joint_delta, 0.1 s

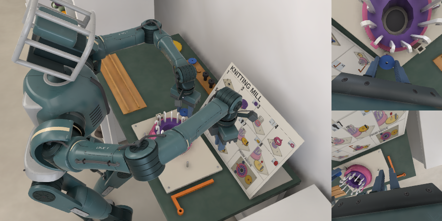R joints 119 28 -113 75 -63 89 27, 537 -170 221, 0 0 -100, 25 -97 0, 14. L joints 87 32 -87 102 -93 92 -57, 448 102 81, 1 0 -100, -80 60 0, 40. Torso joints 319. Base. Camera 334 -840 1143, 3 67 -74, 100 -4 0

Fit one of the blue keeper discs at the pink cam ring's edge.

L487499492496487488498490 B500500500
